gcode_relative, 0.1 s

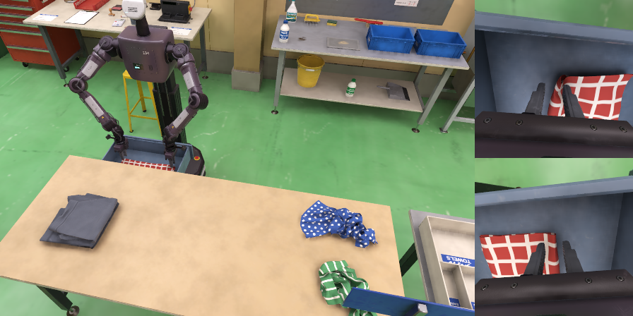R 345 -183 634, 10 0 -99, -99 1 -10, 28. L 348 168 635, 11 0 -99, 99 0 11, 28. Base. Camera 1719 853 2217, -69 -12 -72, -19 98 1

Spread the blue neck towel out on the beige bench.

T1 G91 G1 X-0.8 Y-0.3 Z6.5 A0.0 B0.6 C0.0 S32.0
T2 G91 G1 X-1.0 Y-0.2 Z7.0 A0.0 B0.6 C0.0 S32.2
